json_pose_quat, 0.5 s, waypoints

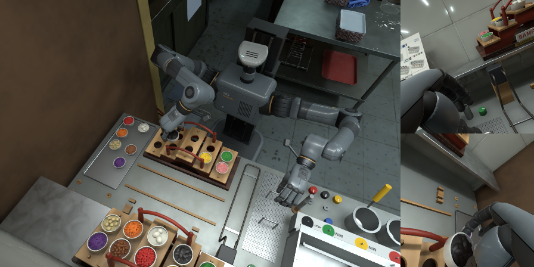R 544 -132 1014, -6 -17 -98, 90 -43 2, 33, tips 16 11 123, 26 77 125, 6 44 65, -13 42 58. L 552 345 980, 44 -19 -88, -89 -21 -41, 36, tips 17 -20 124, 26 -73 125, 6 -73 125, -15 -73 121. Base. Camera 980 220 1869, -49 -25 -84, -49 87 3
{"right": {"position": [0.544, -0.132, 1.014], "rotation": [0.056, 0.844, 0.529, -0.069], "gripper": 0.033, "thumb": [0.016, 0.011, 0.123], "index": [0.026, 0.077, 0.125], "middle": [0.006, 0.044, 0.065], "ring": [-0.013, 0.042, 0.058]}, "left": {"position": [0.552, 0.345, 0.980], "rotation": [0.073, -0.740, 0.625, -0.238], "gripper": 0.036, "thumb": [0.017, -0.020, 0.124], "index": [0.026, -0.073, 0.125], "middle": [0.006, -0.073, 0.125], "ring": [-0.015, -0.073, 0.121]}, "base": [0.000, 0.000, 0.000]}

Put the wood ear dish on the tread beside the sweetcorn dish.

{"right": {"position": [0.482, -0.029, 0.997], "rotation": [0.049, 0.899, 0.428, -0.076], "gripper": 0.018, "thumb": [0.017, 0.017, 0.123], "index": [0.025, 0.071, 0.124]}, "left": {"position": [0.551, 0.346, 0.980], "index": [0.026, -0.074, 0.125]}}
